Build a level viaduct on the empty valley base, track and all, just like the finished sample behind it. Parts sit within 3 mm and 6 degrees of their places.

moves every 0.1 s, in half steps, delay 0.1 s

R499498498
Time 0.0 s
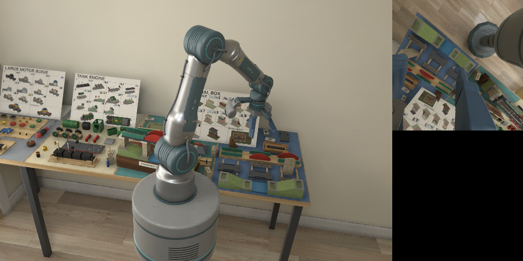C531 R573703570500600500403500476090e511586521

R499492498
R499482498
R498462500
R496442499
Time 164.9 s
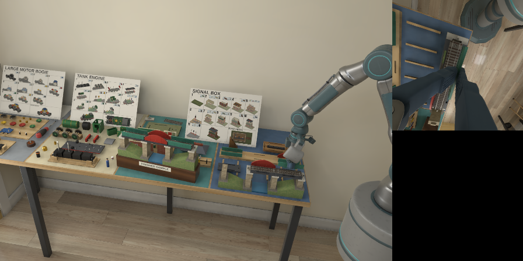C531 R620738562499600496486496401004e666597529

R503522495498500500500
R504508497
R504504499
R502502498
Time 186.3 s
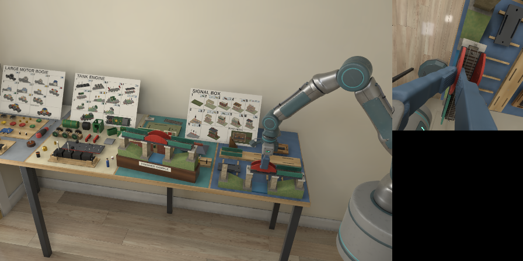C531 R590743567500600501516499599004e647609532

R502508500
R502506500
R502506500
R504504497
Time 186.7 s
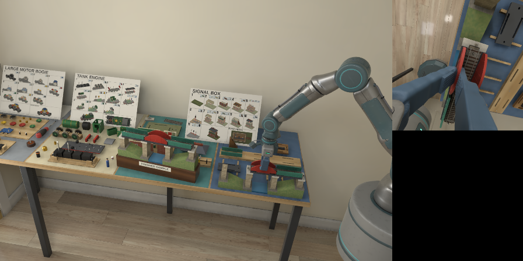C531 R590745567500600501516499599004e646611533

R504500497
hold
hold
R502498500500500500510
R502498500502500500509
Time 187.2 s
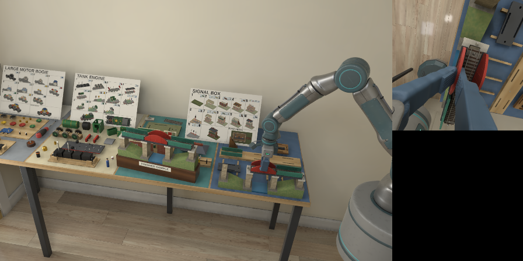C531 R590746567500600501516499599004e646611533

hold
R502498498500500502500
hold
hold
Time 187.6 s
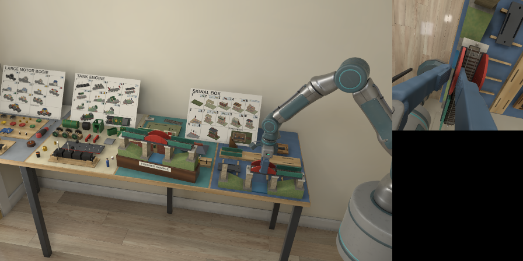C531 R590746567500600501516499599015e646611533

hold
hold
R504488501
R505476503
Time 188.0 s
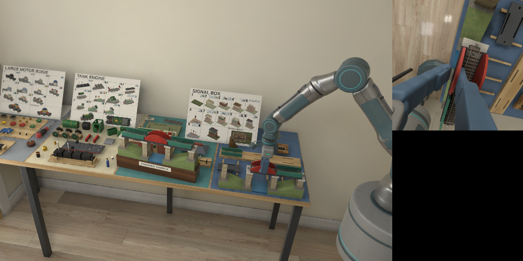C531 R590746567500600501516499599015e646611533

R505456503500498500500
R507442503500492500500
R516444513500472498500
R530460524498448498504
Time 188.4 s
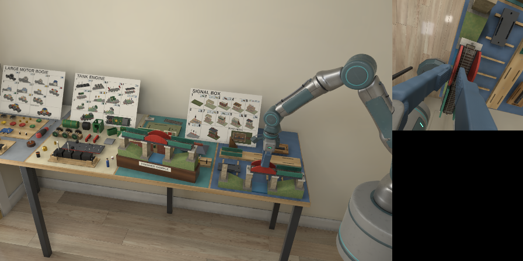C531 R591737568499600501511499599015e650607532

R539482531496430498500
R545496534496424500505
R545502534498422502500
R545502534497422501500
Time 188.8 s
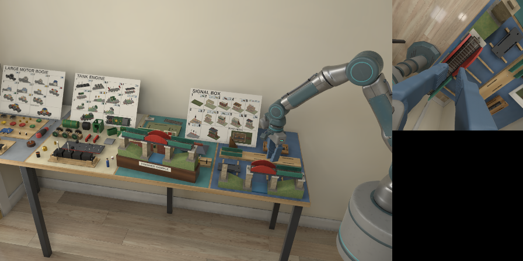C531 R599734575500600498461501592021e655604534

R545502534497422501500
R544502534499422502504
R545502534499420501500
R544502534497420502500
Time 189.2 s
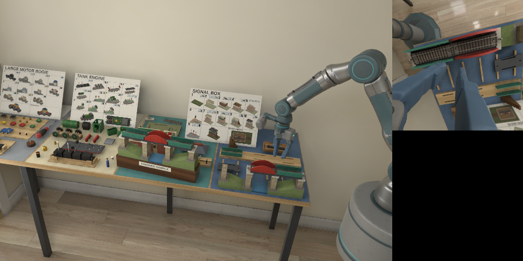C531 R608735583500600497417502556025e659604539

R545504535497422504500
R545502534497422503503
R545502535498422502500
R543502535498422504500
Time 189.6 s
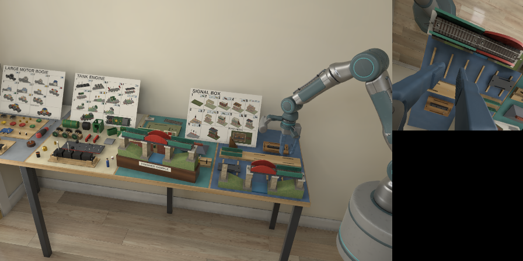C531 R618736590500600495400500500028e663604543

R544502535498422506500
R546502536497422505504
R545502535498422506500
R543502534497422505500
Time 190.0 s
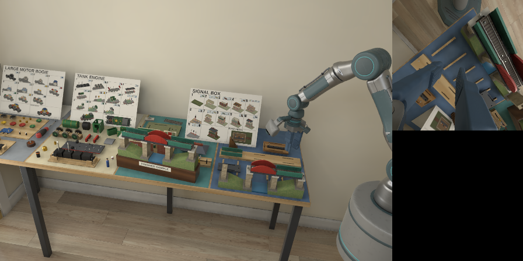C531 R627737598500600493416496445032e667605548

R544502534496420505500
R545504534497420506504
R544502534498422507500
R542502534498426508500
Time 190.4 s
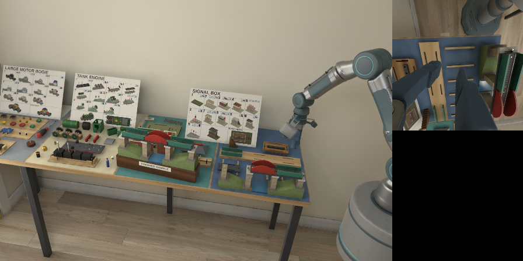C531 R636738606500600491461491408036e671607553

R535500527498440505500
R525500516499458502500
R513500506500478502500
hold
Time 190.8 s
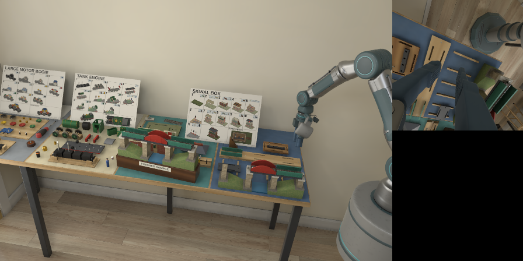C531 R642739611500599489500489401036e674608557

hold
hold
hold
hold
B500506500
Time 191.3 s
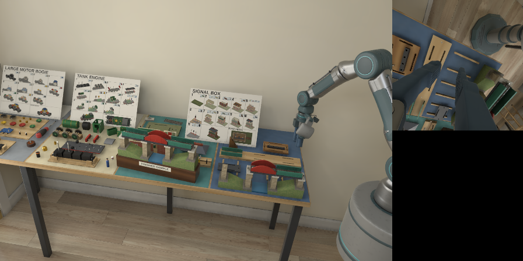C531 R642739611500599489500489401036e674608557

B501516500
B503528500
R496498498 B504538500
B505548500
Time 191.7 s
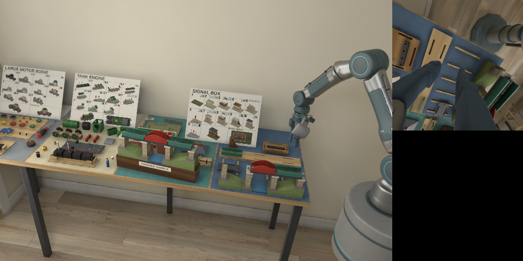C531 R634739610499599489500489401036e668608557

B505556500
B506562500
B506565500
B506567500
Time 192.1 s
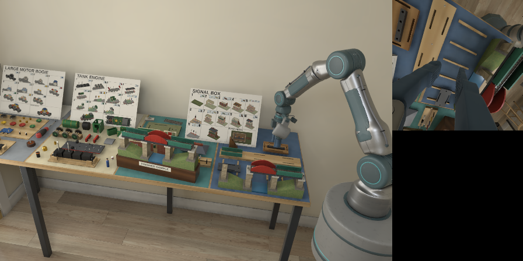C531 R610739607499599489500489401036e646608554

B506567500
B506565500
B506560500
B506553500
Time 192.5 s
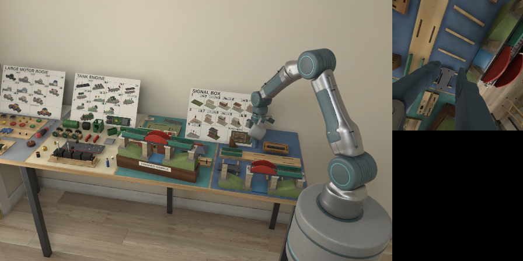C531 R582739603500599489500489401036e618608550

B505545500
B503535500
B502524500
B501513500
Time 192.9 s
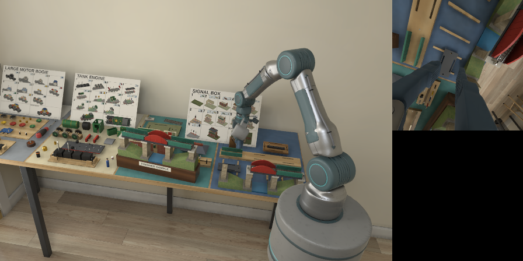C531 R564739601500599489500489401036e598608548

B501505500
B503505500
B505509500
B508515500
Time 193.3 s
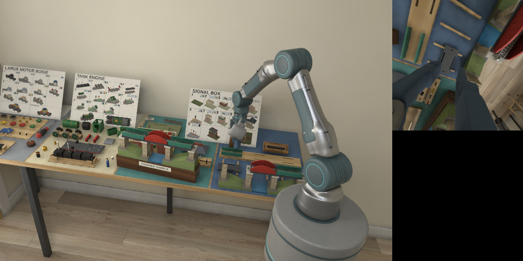C531 R562738601499599489500489401036e594608547

B511520500
B514525500
B517530500
B519535500
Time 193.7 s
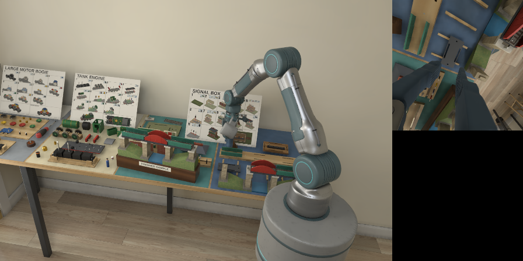C531 R551739604500599489500489401036e585608550

B522539500
B524543500
B526547500
B527551500
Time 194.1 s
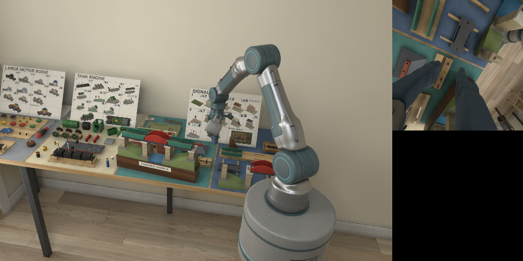C531 R532739610500599489500489401036e567608555

B529554500
B531557501
B533560501
B534562500
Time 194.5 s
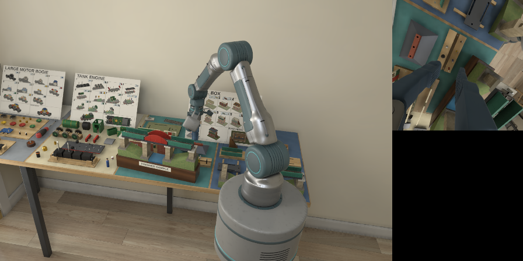C531 R507739617500599489500489401036e542608562

B535563500
B536565500
B536566500
B536566500
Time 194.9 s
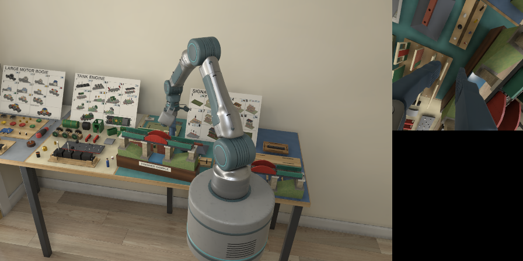C531 R477739625500599489500489401036e513608570

B536567501
B537567501
B537566500
B536565500
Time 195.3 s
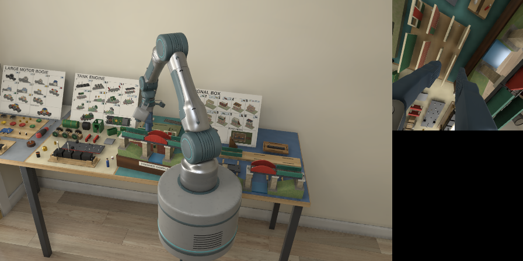C531 R445739634500599489501489401036e482608579

B534563500
B533562500
B533560501
B532557501
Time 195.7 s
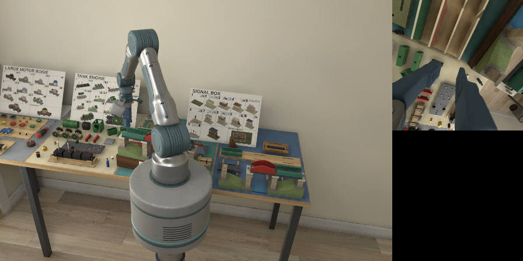C531 R416739642500599489501489401036e452608587

B530554500
B528551500
B526547500
B523543500
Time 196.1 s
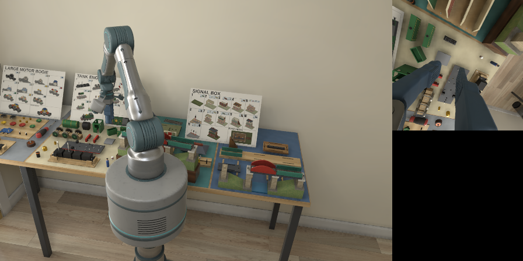C531 R391739649500599489501489401036e426608595

B521539500
B519535500
B517531500
B514526500
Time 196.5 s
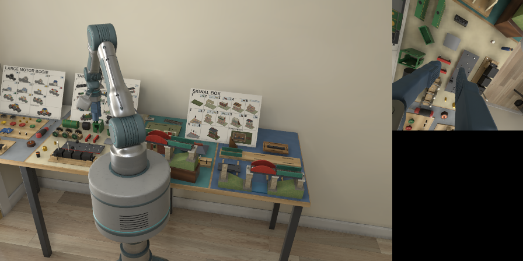C531 R373739654500599489501489401036e408608600

B512521500
B509516500
B506510500
B503505500
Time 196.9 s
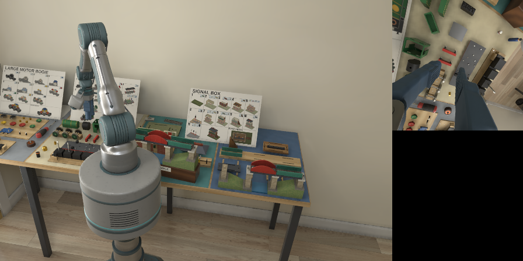C531 R364739657500599489501489401036e398608603

hold
hold
hold
R502498500
